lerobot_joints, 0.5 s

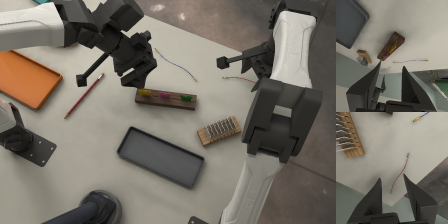R joints 10 41 62 77 89 52, 468 -191 65, 1 2 -100, 67 74 2, 57. L joints 36 1 109 40 76 -11, 328 64 108, 25 -47 -85, 78 61 -11, 56. Camera 22 -205 815, 33 21 -92, 45 -89 -4
{"right_j1.pos": 9.8, "right_j2.pos": 41.0, "right_j3.pos": 61.8, "right_j4.pos": 76.7, "right_j5.pos": 88.9, "right_j6.pos": 51.9, "right_grip.pos": 76, "left_j1.pos": 36.1, "left_j2.pos": 1.0, "left_j3.pos": 109.5, "left_j4.pos": 40.1, "left_j5.pos": 76.3, "left_j6.pos": -10.6, "left_grip.pos": 74}

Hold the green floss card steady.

{"right_j1.pos": 11.5, "right_j2.pos": 43.4, "right_j3.pos": 59.7, "right_j4.pos": 76.5, "right_j5.pos": 89.2, "right_j6.pos": 62.3, "right_grip.pos": 43, "left_j1.pos": 41.2, "left_j2.pos": 1.0, "left_j3.pos": 113.4, "left_j4.pos": 31.1, "left_j5.pos": 74.5, "left_j6.pos": -14.7, "left_grip.pos": 41}
